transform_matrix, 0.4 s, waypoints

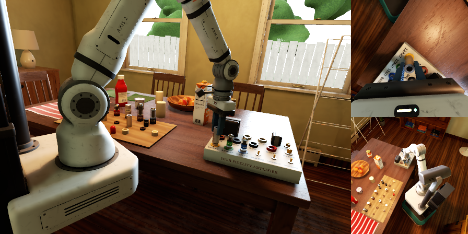R 493 -119 112, 0 0 -100, 36 93 0, 26. Base. Camera -117 -536 400, 65 69 -32, 74 -67 6
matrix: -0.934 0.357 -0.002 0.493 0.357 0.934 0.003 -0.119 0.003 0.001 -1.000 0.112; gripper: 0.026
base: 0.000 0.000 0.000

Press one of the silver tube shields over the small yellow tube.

matrix: -0.934 0.357 -0.001 0.493 0.357 0.934 0.002 -0.120 0.002 0.001 -1.000 0.098; gripper: 0.000
